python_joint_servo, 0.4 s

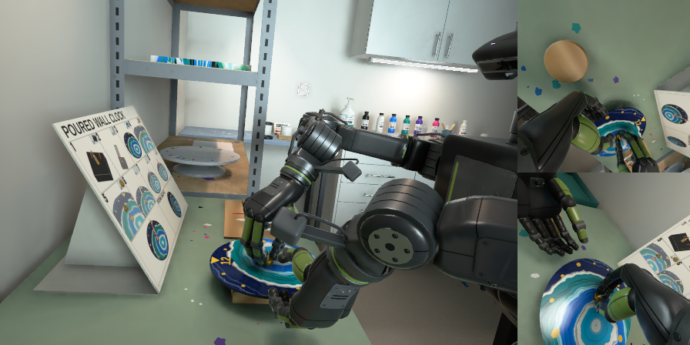R joints 98 19 -90 99 67 -69 57, 501 47 896, 0 0 -100, 88 48 0, 11, tips 16 33 124, 23 61 125, 6 56 124, -10 43 56, -22 42 51. L joints 113 63 -114 107 -61 50 -48, 495 169 926, 24 -94 -25, -10 -28 95, 35, tips 15 -23 124, 21 -72 125, 4 -74 126, -12 -76 122, -27 -80 110. Torso joints 285. Base. Camera 589 604 1181, -11 -97 -24, -99 9 9
right.servo_j([1.703, 0.324, -1.573, 1.722, 1.168, -1.205, 0.997])
right.gripper.move(0.011)
right.move_thumb(0.016, 0.033, 0.124)
right.move_index(0.023, 0.061, 0.125)
right.move_middle(0.006, 0.056, 0.124)
right.move_ring(-0.010, 0.043, 0.056)
right.move_little(-0.022, 0.042, 0.051)
left.servo_j([1.977, 1.107, -1.984, 1.870, -1.057, 0.870, -0.843])
left.gripper.move(0.035)
left.move_thumb(0.015, -0.023, 0.124)
left.move_index(0.021, -0.072, 0.125)
left.move_middle(0.004, -0.074, 0.126)
left.move_ring(-0.012, -0.076, 0.122)
left.move_little(-0.027, -0.080, 0.110)
torso.move(0.285)
base.move(0.000, 0.000, 0.000)

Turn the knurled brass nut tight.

right.servo_j([1.703, 0.317, -1.573, 1.721, 1.169, -1.208, 1.002])
right.gripper.move(0.021)
right.move_thumb(0.016, 0.026, 0.124)
right.move_index(0.023, 0.065, 0.125)
right.move_middle(0.006, 0.062, 0.125)
right.move_ring(-0.010, 0.043, 0.055)
right.move_little(-0.021, 0.042, 0.051)
left.servo_j([1.978, 1.108, -1.984, 1.871, -1.058, 0.870, -0.842])
